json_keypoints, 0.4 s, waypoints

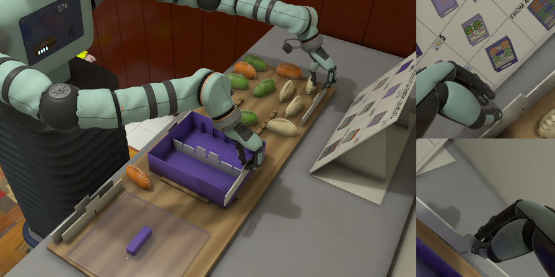R 658 6 148, -1 0 -100, 100 1 -1, 0, tips 13 32 104, 18 44 106, 3 45 105. L 668 451 102, 0 0 -100, -100 1 0, 15, tips 13 -26 104, 18 -53 106, 3 -53 105. Base. Camera 928 -603 842, -38 62 -68, 85 53 1
{"right": {"points": [658.9, 6.4, 268.3, 647.5, 6.1, 148.4, 667.5, 6.4, 148.2], "thumb": [12.6, 31.8, 104.5], "index": [18.3, 43.6, 105.5], "middle": [3.2, 44.6, 104.9]}, "left": {"points": [668.2, 451.9, 221.5, 650.6, 451.5, 101.6, 685.1, 451.4, 101.5], "thumb": [12.9, -25.8, 104.4], "index": [17.5, -53.0, 105.6], "middle": [3.2, -52.9, 105.0]}, "base": [0.0, 0.0, 0.000]}

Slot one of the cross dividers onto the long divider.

{"right": {"points": [600.8, 59.2, 260.5, 587.2, 59.3, 140.8, 607.2, 59.3, 140.3], "thumb": [13.2, 37.1, 102.8], "index": [17.9, 40.1, 104.2], "middle": [3.4, 42.5, 104.0]}, "left": {"points": [668.3, 452.0, 221.3, 650.8, 451.7, 101.3, 685.1, 451.5, 101.2], "thumb": [13.0, -25.9, 104.4], "index": [17.5, -52.5, 105.4], "middle": [3.2, -53.0, 105.0]}, "base": [0.1, -0.1, 0.000]}
